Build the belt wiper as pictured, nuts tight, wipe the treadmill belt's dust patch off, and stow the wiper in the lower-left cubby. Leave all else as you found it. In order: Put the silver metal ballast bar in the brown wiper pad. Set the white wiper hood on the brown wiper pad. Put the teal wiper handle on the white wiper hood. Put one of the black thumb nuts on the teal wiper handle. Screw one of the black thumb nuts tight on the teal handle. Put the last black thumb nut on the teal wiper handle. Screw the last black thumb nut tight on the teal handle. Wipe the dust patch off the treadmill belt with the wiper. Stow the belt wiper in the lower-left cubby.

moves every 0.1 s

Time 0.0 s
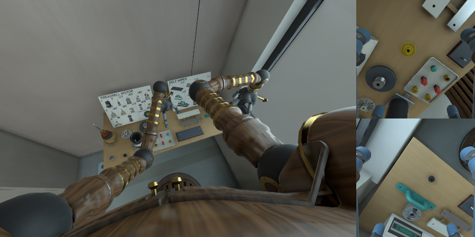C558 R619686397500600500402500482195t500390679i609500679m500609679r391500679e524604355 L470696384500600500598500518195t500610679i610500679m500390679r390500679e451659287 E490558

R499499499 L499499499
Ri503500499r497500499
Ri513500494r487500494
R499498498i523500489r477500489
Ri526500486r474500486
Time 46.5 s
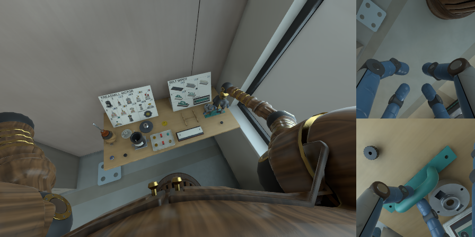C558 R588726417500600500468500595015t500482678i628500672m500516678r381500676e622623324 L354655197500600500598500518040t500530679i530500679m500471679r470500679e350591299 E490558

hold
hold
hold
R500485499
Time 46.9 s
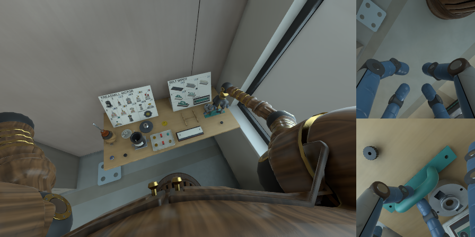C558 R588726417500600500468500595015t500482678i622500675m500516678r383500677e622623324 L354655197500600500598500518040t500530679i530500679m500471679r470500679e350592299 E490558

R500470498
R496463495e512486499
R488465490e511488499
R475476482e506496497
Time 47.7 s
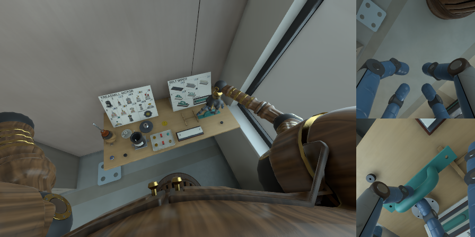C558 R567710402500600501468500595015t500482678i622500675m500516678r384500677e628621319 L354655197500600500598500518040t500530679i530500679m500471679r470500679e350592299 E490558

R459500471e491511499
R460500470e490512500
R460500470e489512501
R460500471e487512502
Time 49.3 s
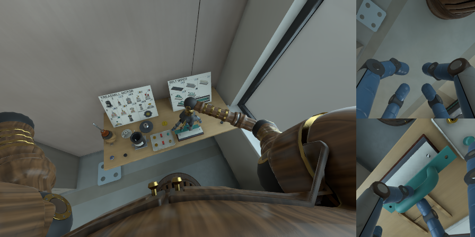C558 R516711367500600500469500595015t500482678i622500675m500516678r384500677e610637320 L354655197500600500598500518040t500530679i530500679m500471679r470500679e350591299 E490558

hold
hold
hold
hold
R508500497
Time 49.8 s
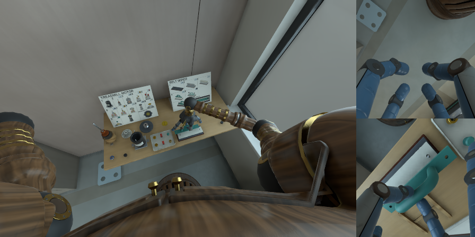C558 R517711367500600500469500595015t500482678i622500675m500516678r384500677e610637320 L354655197500600500598500518040t500530679i530500679m500471679r470500679e350591300 E490558

R514501494
R516501493
R515501493
R511502495
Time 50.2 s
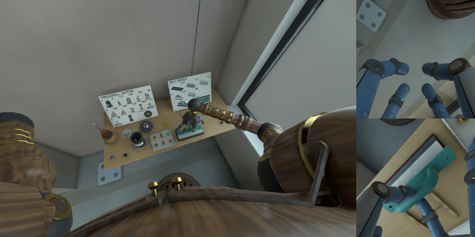C558 R523712365500600500469500595015t500482678i622500675m500516678r384500677e615637316 L354655197500600500598500518040t500530679i530500679m500471679r470500679e350591300 E490558

R508504496
hold
hold
hold
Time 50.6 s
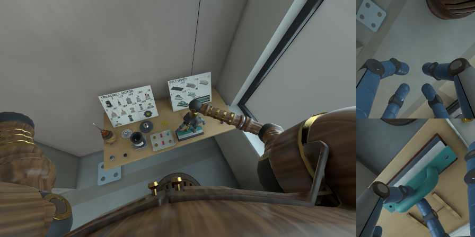C558 R524713364500600500469500595015t500482678i622500675m500516678r384500677e616637314 L354655197500600500598500518040t500530679i530500679m500471679r470500679e350591300 E490558

hold
R501501500
R502502500500500499500
R501503500
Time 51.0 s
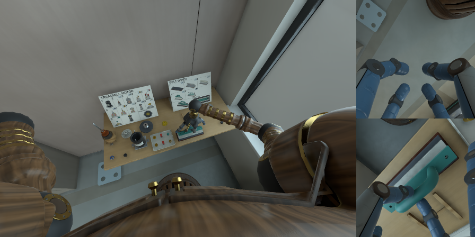C558 R524714364501600500469500595015t500482678i622500675m500516678r384500677e615637315 L354655197500600500598500518040t500530679i530500679m500471679r470500679e350591300 E490558

R501504499
R501506499
R501508499
R501510499
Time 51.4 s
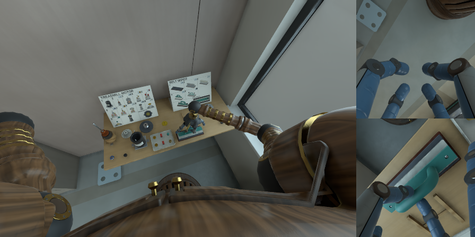C558 R524717364501600500469500595015t500482678i622500675m500516678r384500677e615638314 L354655197500600500598500518040t500530679i530500679m500471679r470500679e350591300 E490558

R501511499
R501507498
hold
hold
hold
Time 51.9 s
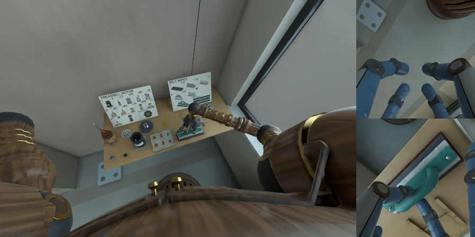C558 R524720364501600500469500595015t500482678i622500675m500516678r384500677e614639314 L354655197500600500598500518040t500530679i530500679m500471679r470500679e350591300 E490558

Rt500506497i504500498m500490495
Rt500501500i501500500m500499500
Rt500499500m500501500
Rt500498499m500501499
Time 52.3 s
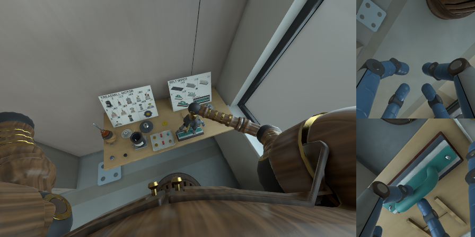C558 R524720364501600500469500595018t500480679i621500676m500518679r384500677e614639314 L354655197500600500598500518040t500530679i530500679m500471679r470500679e350591300 E490558

Rt500498499m500502499
Rt500497500i503500498m500503500r498500499
Rt500491501i509500494m500510501r485500492
Rt500492501i515500490m500510501r483500490
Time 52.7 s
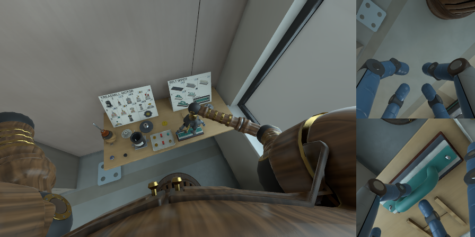C558 R524720364501600500469500595030t500474678i622500675m500523678r376500673e614639314 L354655197500600500598500518040t500530679i530500679m500471679r470500679e350591300 E490558

Ri521500485r480500487
Ri517500488m500504500r484500489
Rr488500491
Ri505500496m500501500r493500494
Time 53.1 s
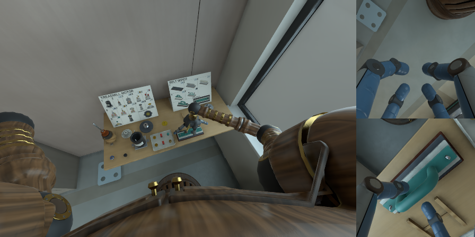C558 R524720364501600500469500595039t500471679i639500663m500529679r357500660e614639314 L354655197500600500598500518040t500530679i530500679m500471679r470500679e350591300 E490558

Ri505500496
Ri506500495r498500498
hold
hold
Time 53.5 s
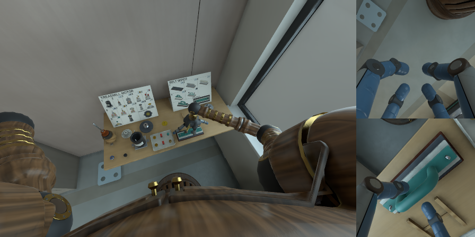C558 R524720364501600500469500595039t500471679i645500659m500529679r355500658e614639314 L354655197500600500598500518040t500530679i530500679m500471679r470500679e350591300 E490558

R501489500e502495505
R501479500i501500499e503492507
R501476499e503493506
R501479498e502494505
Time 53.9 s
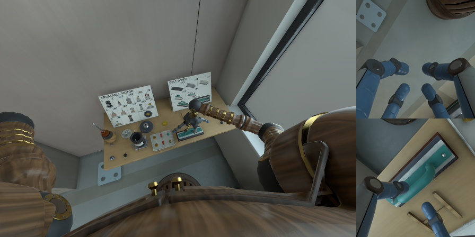C558 R524712364501600500469500595039t500471679i646500658m500529679r355500658e616636315 L354655197500600500598500518040t500530679i530500679m500471679r470500679e350591300 E490558

R501487499
hold
hold
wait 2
Rt500496502i498500502m500505502r501500502
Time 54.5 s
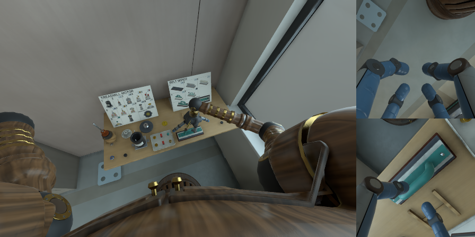C558 R524710364501600500469500595039t500471679i646500657m500529679r354500658e616636316 L354655197500600500598500518040t500530679i530500679m500471679r470500679e350592300 E490558

Rt500477507i490500508m500524507r509500508
Rt500451507i477500516m500552507r523500516
Rt500442502i472500517m500568499r530500518
Rt500446494i474500513m500557493r522500512
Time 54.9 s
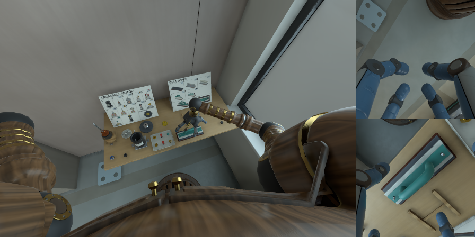C558 R524710364501600500469500595151t500416686i622500674m500587685r380500676e616636316 L354655197500600500598500518040t500530679i530500679m500471679r470500679e350592300 E490558

Rt500466492m500534492
Rt500483495i492500503r507500501
Rt500493498
hold
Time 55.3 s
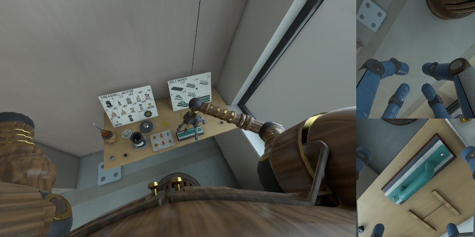C558 R524710364501600500469500595195t500390679i610500678m500609679r390500679e616636316 L354655197500600500598500518040t500530679i530500679m500471679r470500679e350592300 E490558

R503500500t500506500i496500500m500497500r503500500
R516500502500496500500t500514500i491500500m500492500r508500500
R532500505500491501500t500512500i488500500m500488500r513500500
R545500508500488501500t500508499i488500500m500489500r512500500
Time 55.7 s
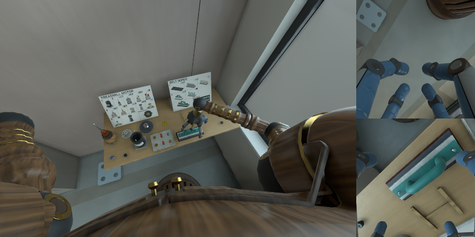C558 R533710366500600500461500592176t500403679i599500679m500599679r401500679e622633314 L354655197500600500598500518040t500530679i530500679m500471679r470500679e350592300 E490558

R551501509500486500500t500505500i488500500m500489500r512500500
R553501508500485500500t500504500i488500500m500489500r512500500e532474489
R553501509500486500500t500505500i488500500m500489500r512500500e530473489
R553501509500486500500t500506500i488500500m500489500r512500500e527474488
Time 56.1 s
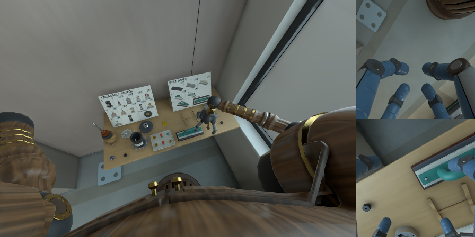C558 R556711370500600500441500581157t500409679i585500679m500586679r416500679e635622308 L354655197500600500598500518040t500530679i530500679m500471679r470500679e350592300 E490558

R553501509500486500500t500507500i488500500m500489500r512500500
R553501509500486500500t500508500i488500500m500489500r512500500
R553501509500486500500t500509500i488500500m500488500r512500500
R553501509500486500500t500509500i488500500m500488500r512500500
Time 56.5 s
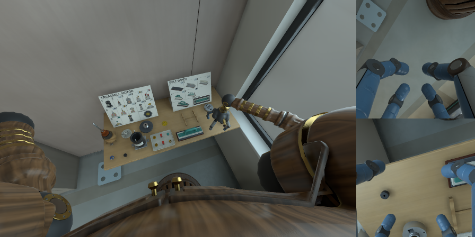C558 R579712375500600500424500566133t500420679i570500679m500572679r430500679e645611302 L354655197500600500598500518040t500530679i530500679m500471679r470500679e350591300 E490558

R552501509500486500500t500509500i488500500m500488500r512500500
R552501509500485500500t500509500i488500500m500488500r512500500e513479494
R549502508500486500500t500510500i488500500m500488500r512500500e510481496
R535511505500491500500t500511500i488500500m500488500r512500500
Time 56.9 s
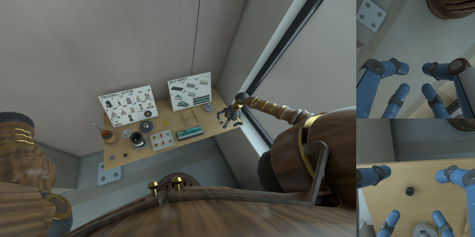C558 R601713379499600500412500548107t500431679i556500679m500558679r444500679e651603297 L354655198500600500598500518040t500530679i530500679m500471679r470500679e350592300 E490558

R518520503500495500500t500512500i488500500m500487500r512500500
R506515501t500512500i488500500m500487500r512500500
R500505499t500513500i488500500m500487500r512500500
Rt500513500i490500500m500489500r506500500
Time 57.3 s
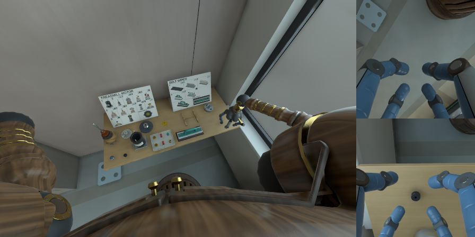C558 R603719379499600500411500545076t500447679i542500679m500543679r458500679e651605297 L354655197500600500598500518040t500530679i530500679m500471679r470500679e350592300 E490558

Rt500513500i495500500m500494500r505500500
Rt500513500i496500500m500496500r504500500
Rt500503498i495500498m500494498r506500498
Rt500501500i499500500m500498500r501500500
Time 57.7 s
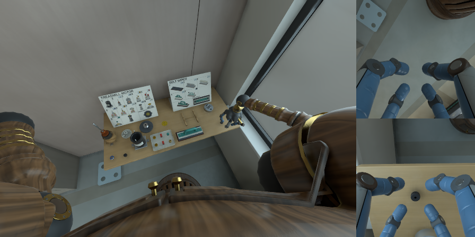C558 R603719379500600500411500546057t500459678i536500678m500536678r464500678e651605297 L354655198500600500598500518040t500530679i530500679m500471679r470500679e350592300 E490558

Rt500502499i498500499m500498499r502500499
R500499499t500511497i490500496m500489495r511500496
Rt500517494i479500491m500479490r521500491
Rt500500501i503500501m500504501r497500501
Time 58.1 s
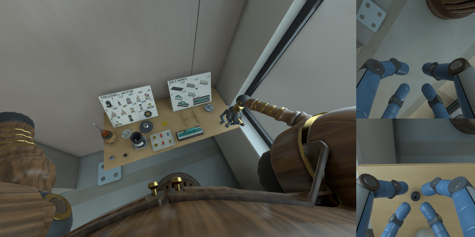C558 R603719379500600500411500546031t500471675i523500673m500522672r477500673e651605297 L354655197500600500598500518040t500530679i530500679m500471679r470500679e350592300 E490558

Rt500495503i510500504r490500504
Rt500492504
R499501502
R496508511i502500501
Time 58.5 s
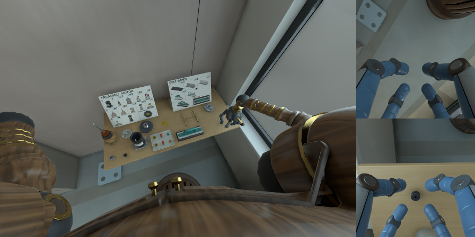C558 R603720381500600500411500546053t500463679i536500678m500536678r464500678e650605298 L354655198500600500598500518040t500530679i530500679m500471679r470500679e350592300 E490558

R493515520
R493519523
R493520521
R496518513
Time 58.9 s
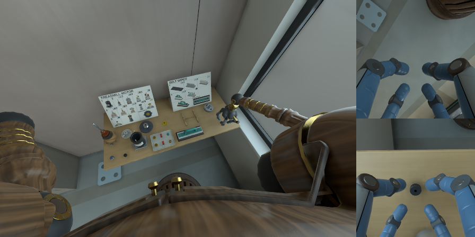C558 R600728390499600499411500546054t500463679i537500679m500537678r464500678e643611306 L354655197500600500598500518040t500530679i530500679m500471679r470500679e350592300 E490558

R498515505
R500514500e494506505
R500515499
R500515499
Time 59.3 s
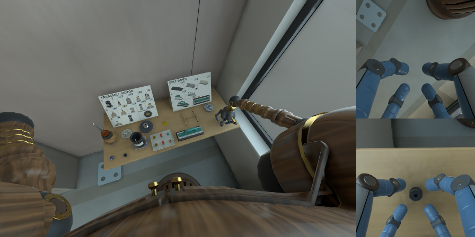C558 R600735391499600499411500546054t500463679i537500679m500537678r464500678e640614309 L354655197500600500598500518040t500530679i530500679m500471679r470500679e350591300 E490558

R500513499
R500507499
hold
hold
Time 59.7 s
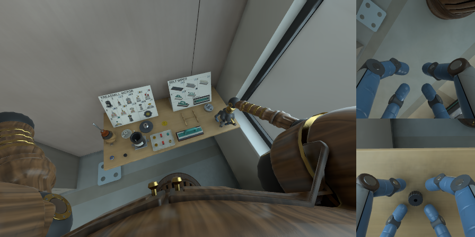C558 R600738391499600500411500546054t500463679i537500679m500537678r464500678e639616308 L354655197500600500598500518040t500530679i530500679m500471679r470500679e350591299 E490558

Rt500501500i499500500
Rt500505500i495500500m500496501r504500501
hold
Rt500505500i495500500m500495500r505500500
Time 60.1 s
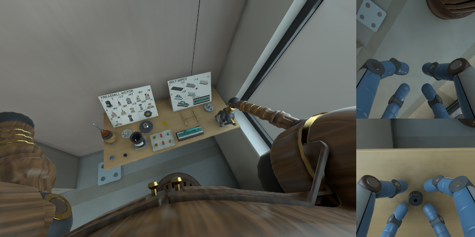C558 R600738391500600500411500546047t500468679i533500679m500534679r466500679e639616309 L354655197500600500598500518040t500530679i530500679m500471679r470500679e350591300 E490558

Rt500505500i495500500m500494500r506500500
Rt500505500i495500500m500494500r506500500
Rt500505500i495500500m500495500r506500500
Rt500505500i494500500m500494500r506500500
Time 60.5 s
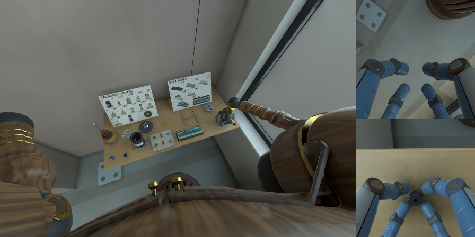C558 R600738391500600500411500546034t500474679i528500679m500528679r473500679e639616309 L354655197500600500598500518040t500530679i530500679m500471679r470500679e350591300 E490558

Rt500505500i494500500m500494500r506500500
Rt500505500i494500500m500494500r506500500
Rt500505500i494500500m500494500r507500500
Rt500505499i494500499m500494499r507500499
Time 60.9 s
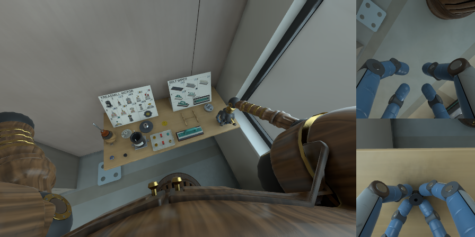C558 R600738391500600500411500546025t500478679i522500680m500523680r478500680e639616309 L354655197500600500598500518040t500530679i530500679m500471679r470500679e350591300 E490558

Rt500503498i496500497m500495497r505500497
Rt500506496i490500494m500490494r510500494
Rt500510494i485500491m500484491r516500490
Ri485500492
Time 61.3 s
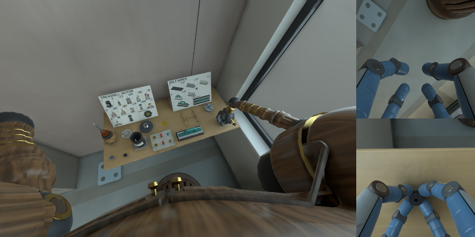C558 R600738391500600500411500546022t500480678i521500679m500521679r480500679e639616308 L354655197500600500598500518040t500530679i530500679m500471679r470500679e350591300 E490558

hold
hold
R500485499i485501492m499485492
R500471500
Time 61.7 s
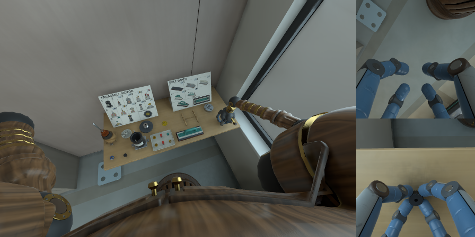C558 R600734391500600500411500546022t500480678i521500679m501521679r480500679e640615308 L354655197500600500598500518040t500530679i530500679m500471679r470500679e350591299 E490558

R501462500
R499460498e512478500
R494459497e511477502
R487463495500499500500e508481502
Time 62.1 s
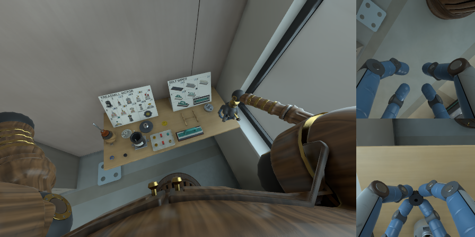C558 R598716390500600500411500546022t500480678i521500679m500521679r480500679e645606307 L354655197500600500598500518040t500530679i530500679m500471679r470500679e350591300 E490558

R473476489500497500500
R460488485499496500500
R453497482499496500500
R452499482499495500500e489507513
